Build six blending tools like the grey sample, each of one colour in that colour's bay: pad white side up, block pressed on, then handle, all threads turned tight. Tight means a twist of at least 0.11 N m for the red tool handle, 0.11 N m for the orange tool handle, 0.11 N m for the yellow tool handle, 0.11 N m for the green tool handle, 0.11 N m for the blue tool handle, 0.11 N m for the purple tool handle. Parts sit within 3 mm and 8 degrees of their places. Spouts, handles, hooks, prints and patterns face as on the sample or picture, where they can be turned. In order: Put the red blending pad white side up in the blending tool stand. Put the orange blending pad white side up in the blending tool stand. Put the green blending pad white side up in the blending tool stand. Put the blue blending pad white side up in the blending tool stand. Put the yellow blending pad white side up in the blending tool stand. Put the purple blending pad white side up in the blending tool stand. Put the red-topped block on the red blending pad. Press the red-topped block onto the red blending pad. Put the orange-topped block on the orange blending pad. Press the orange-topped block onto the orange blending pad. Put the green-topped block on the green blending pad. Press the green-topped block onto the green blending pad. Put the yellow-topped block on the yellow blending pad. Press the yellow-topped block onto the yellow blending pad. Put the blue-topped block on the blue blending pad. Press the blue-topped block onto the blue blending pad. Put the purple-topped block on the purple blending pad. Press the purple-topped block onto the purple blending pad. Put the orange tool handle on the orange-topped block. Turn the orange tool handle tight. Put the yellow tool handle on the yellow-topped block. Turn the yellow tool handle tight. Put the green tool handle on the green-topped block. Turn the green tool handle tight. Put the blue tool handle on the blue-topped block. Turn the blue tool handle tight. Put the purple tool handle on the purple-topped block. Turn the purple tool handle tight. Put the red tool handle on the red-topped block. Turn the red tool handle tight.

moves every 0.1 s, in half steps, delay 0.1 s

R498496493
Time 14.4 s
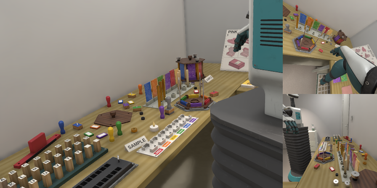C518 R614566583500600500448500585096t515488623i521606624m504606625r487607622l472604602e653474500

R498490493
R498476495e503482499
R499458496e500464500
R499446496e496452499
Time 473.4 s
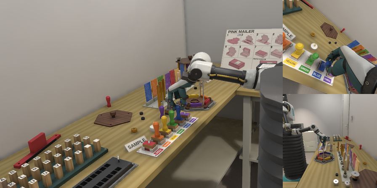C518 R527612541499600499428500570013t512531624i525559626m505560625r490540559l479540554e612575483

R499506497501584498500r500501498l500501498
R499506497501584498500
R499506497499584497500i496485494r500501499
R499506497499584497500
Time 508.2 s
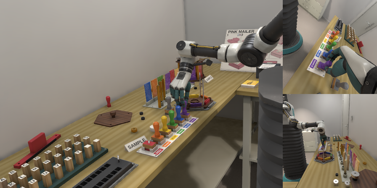C518 R535612554500600501429501429018t514528624i524561626m506561626r490541565l478539559e605554514

R501502496500580500500t502514497i498495498m500494497r500500498l501501498
R501502496502582501500t503524492i498492496m500492495r500500497
R501502498502580501500t504525491i498489496m499489495l501500497
R501502498500580500500t504524492i498487496m499488495r500500497l500500498
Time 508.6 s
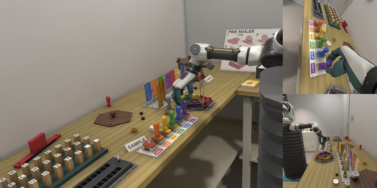C518 R536612553501600501402501479015t514530624i524561625m506561625r490541563l479540558e622558510

R499502497500580500500r500500497l500500498
R501504496502580501500l500500498
R501506496502580501500r500500497l501501498
R501506496500582500500
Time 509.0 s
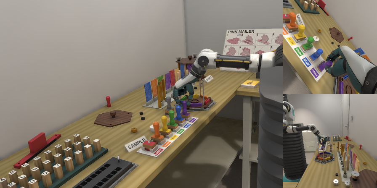C518 R535612554501600500404500529015t514531624i524560625m506560625r490541561l479540555e626563504

R501506498501582498500r500501497l500501498
R501506498501580498500
R501506498501582498500
R501506498499582497500r499501498l500501498
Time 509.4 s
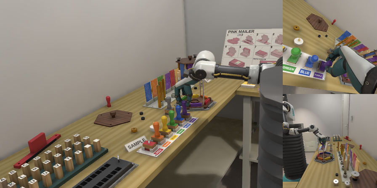C518 R536612554499600500441500581015t514531624i524560625m506560625r490541557l479541553e617572490

R501506496499582497500
R501506496501582498500
R501506496501582496500
R499506496499582497500
